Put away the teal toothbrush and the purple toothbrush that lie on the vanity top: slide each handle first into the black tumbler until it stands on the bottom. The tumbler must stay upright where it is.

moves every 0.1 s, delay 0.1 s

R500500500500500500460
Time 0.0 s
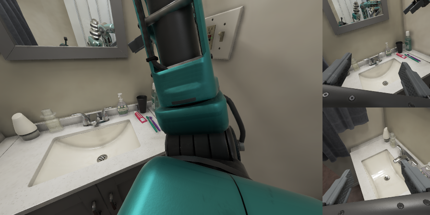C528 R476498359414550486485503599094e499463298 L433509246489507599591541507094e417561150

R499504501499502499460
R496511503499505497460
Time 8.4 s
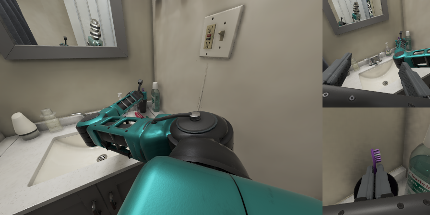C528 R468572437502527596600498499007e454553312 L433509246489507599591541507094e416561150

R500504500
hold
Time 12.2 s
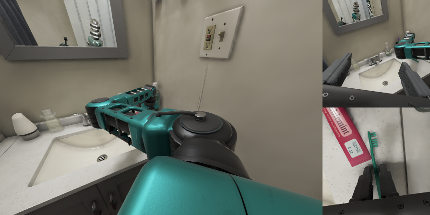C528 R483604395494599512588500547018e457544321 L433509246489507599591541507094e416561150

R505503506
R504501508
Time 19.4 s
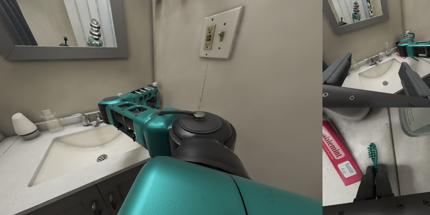C528 R484605405491598516589500546009e463545327 L433509246489507599591541507094e416561150

R499479501504502500500
R498468502509505501500
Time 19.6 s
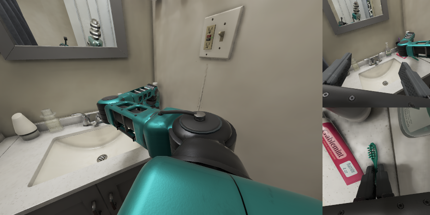C528 R483602405491598518589499546009e462544327 L433509246489507599591541507094e416561149

R496460505513507501500
R494456508516507501500
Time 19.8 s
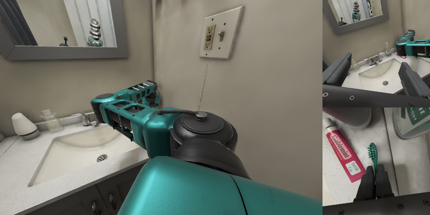C528 R483594406491596527591497541009e460541325 L433509246489507599591541507094e416561150

R493457511517508501500
R492458513517508501500
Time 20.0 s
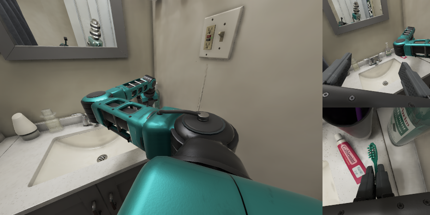C528 R482584408492592539593493535009e456538320 L433509246489507599591541507094e416561150

R492460514517508501500
R492462515517507502500
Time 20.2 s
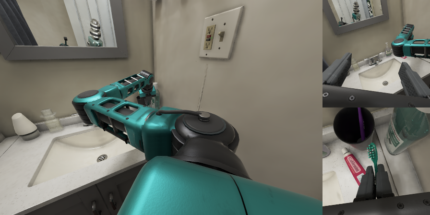C528 R480575411494586551595490528009e454536317 L433509246489507599591541507094e416561150

R491463516518507502500
R491466517518507501500
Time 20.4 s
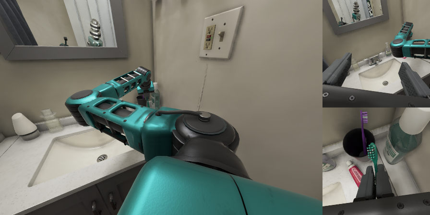C528 R478567414496578562597488522009e452535314 L433509246489507599591541507094e416561150

R491468517518507501500
R491470517517507502500
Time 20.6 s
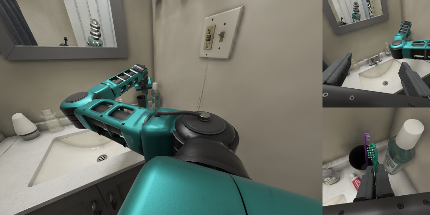C528 R476559418499569572598486514009e451536311 L433509246489507599591541507094e416561150

R492472517517507502500
R493475517518506501500
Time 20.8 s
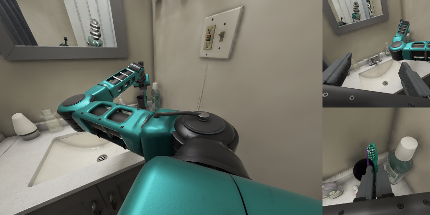C528 R474552421502559581599487507009e450537310 L433509246489507599591541507094e416561150

R494477517518506502500
R495479516518507502500
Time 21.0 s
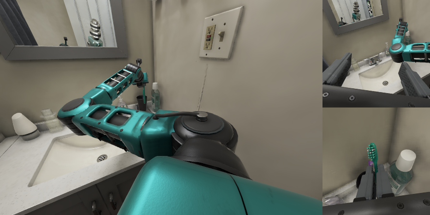C528 R473547425506548588599487501009e450540309 L433509246489507599591541507094e417561150

R497482515518507502500
R498485514518506502500
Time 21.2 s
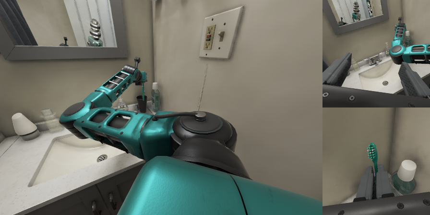C528 R472543429510536593599489494009e450542309 L433509246489507599591541507094e416561150

R499487513518506502500
R501490512517506502500
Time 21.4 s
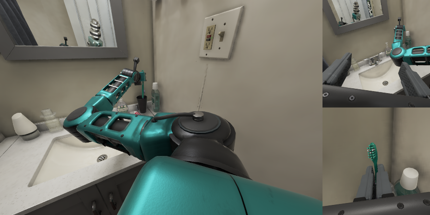C528 R471539432514523596599493488009e451546309 L433509246489507599591541507094e417561150

R502493510516506502500
R502496507513505501500e501501501
